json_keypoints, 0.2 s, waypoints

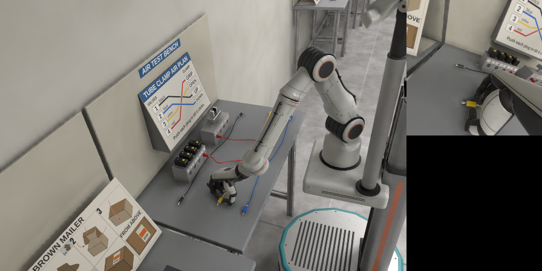R 502 326 -1, 10 19 -98, 93 -37 3, 13, tips 24 42 155, 24 92 157, 9 61 105, -14 57 94, -30 55 85. Base. Camera 26 1228 1122, 39 -70 -60, -91 -40 -13
{"arm": {"points": [489.2, 302.7, 116.5, 486.3, 331.9, -1.0, 517.0, 319.8, -0.2], "thumb": [24.3, 42.1, 154.7], "index": [24.4, 91.6, 156.5], "middle": [8.7, 61.2, 105.1], "ring": [-14.3, 56.8, 93.9], "little": [-30.2, 55.3, 84.7]}, "base": [0.0, 0.0, 0.000]}

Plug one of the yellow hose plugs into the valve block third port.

{"arm": {"points": [489.3, 303.0, 113.6, 487.0, 332.2, -3.9, 516.8, 320.3, -3.0], "thumb": [24.3, 43.3, 154.4], "index": [24.4, 89.8, 156.5], "middle": [8.6, 61.5, 105.6], "ring": [-14.4, 56.7, 94.0], "little": [-30.3, 55.4, 84.0]}, "base": [-0.1, 0.0, 0.000]}
